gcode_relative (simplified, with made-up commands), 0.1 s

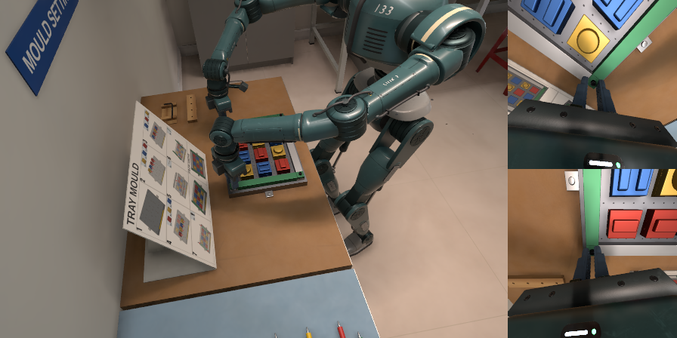R 529 -161 53, 1 0 -100, 3 100 0, 9. L 602 110 52, 0 0 -100, -20 98 0, 17. Base. Camera 750 720 832, -22 -61 -76, -91 41 -6

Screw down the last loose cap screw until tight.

T1 G91 G1 X0.0 Y-0.1 Z0.0 A0.3 B0.1 C-12.5 S0.0
T2 G91 G1 X-0.2 Y0.8 Z0.3 A-0.1 B0.4 C13.0 S17.3
